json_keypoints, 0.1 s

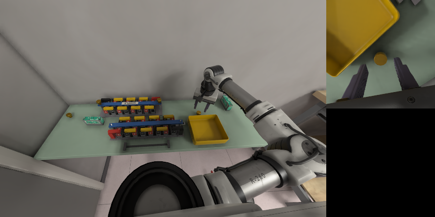R 651 -274 62, -1 0 -100, 53 85 0, 48. Base. Head -6 48. Camera 248 -9 543, 66 -7 -75, -11 -99 0
{"arm": {"points": [652.7, -275.0, 182.0, 633.0, -303.5, 62.2, 668.9, -245.4, 61.9]}, "base": [0.0, 0.0, 0.000], "head": [-0.108, 0.845]}

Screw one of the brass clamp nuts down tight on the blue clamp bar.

{"arm": {"points": [652.7, -274.0, 176.7, 633.0, -302.8, 56.9, 669.0, -244.8, 56.6]}, "base": [0.1, 0.0, 0.000]}
